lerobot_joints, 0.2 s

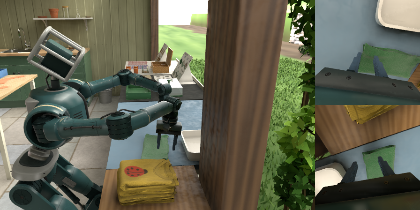R joints 100 24 -98 74 -75 93 -37, 524 -123 880, -12 1 -99, -99 7 12, 60. L joints 103 26 -104 77 108 -81 43, 542 119 871, -1 -9 -100, -9 -99 9, 36. Torso joints 264. Base. Camera 403 -1181 1454, 7 94 -33, 100 -8 -1
{"right_j1.pos": 100.0, "right_j2.pos": 24.4, "right_j3.pos": -97.5, "right_j4.pos": 73.8, "right_j5.pos": -74.6, "right_j6.pos": 93.3, "right_j7.pos": -36.8, "right_grip.pos": 55, "left_j1.pos": 103.5, "left_j2.pos": 26.1, "left_j3.pos": -104.5, "left_j4.pos": 76.6, "left_j5.pos": 107.7, "left_j6.pos": -81.3, "left_j7.pos": 42.6, "left_grip.pos": 32, "t1.pos": 263.7, "forward.pos": 0.0, "left.pos": 0.0, "turn_left.pos": 0.0}

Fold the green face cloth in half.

{"right_j1.pos": 102.7, "right_j2.pos": 26.9, "right_j3.pos": -96.5, "right_j4.pos": 79.1, "right_j5.pos": -75.0, "right_j6.pos": 93.8, "right_j7.pos": -35.4, "right_grip.pos": 55, "left_j1.pos": 104.9, "left_j2.pos": 28.4, "left_j3.pos": -104.0, "left_j4.pos": 80.0, "left_j5.pos": 108.0, "left_j6.pos": -82.2, "left_j7.pos": 43.4, "left_grip.pos": 33, "t1.pos": 263.7, "forward.pos": 0.0, "left.pos": -0.2, "turn_left.pos": 0.0}
